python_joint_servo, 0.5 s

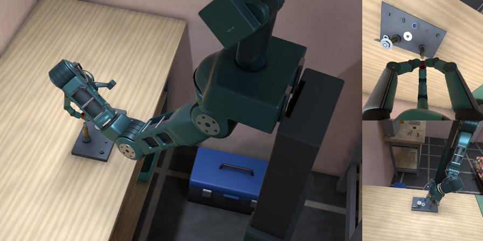R joints 5 35 92 -44 -114 -121, 535 -109 144, -1 0 -100, -5 100 0, 11, tips 0 -13 152, 12 7 152, -13 7 152. Torso joints 668. Base. Camera -150 828 1432, 24 -61 -75, -91 -42 5
arm.servo_j([0.084, 0.614, 1.613, -0.767, -1.984, -2.118])
arm.gripper.move(0.011)
arm.move_thumb(0.000, -0.013, 0.152)
arm.move_index(0.012, 0.007, 0.152)
arm.move_middle(-0.013, 0.007, 0.152)
torso.move(0.668)
base.move(0.000, 0.000, 0.000)

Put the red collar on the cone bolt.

arm.servo_j([0.085, 0.581, 1.575, -0.747, -1.933, -2.064])
arm.gripper.move(0.000)
arm.move_thumb(0.000, -0.007, 0.148)
arm.move_index(0.002, 0.001, 0.147)
arm.move_middle(-0.002, 0.001, 0.146)
